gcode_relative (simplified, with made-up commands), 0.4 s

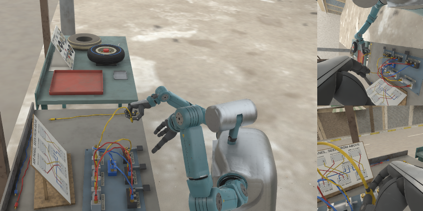R 583 -277 1118, 24 70 -67, 95 -32 0, 2, tips 18 34 106, 18 58 108, 7 45 63. L 388 276 1392, 58 5 -81, 0 100 6, 96, tips 15 12 123, 21 -106 124, 4 -106 125. Base. Camera 292 1360 2153, 8 -87 -49, -99 -13 7

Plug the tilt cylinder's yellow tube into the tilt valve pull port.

T1 G91 G1 X-50.5 Y77.3 Z7.5 A4.3 B-1.7 C-6.6 S0.2
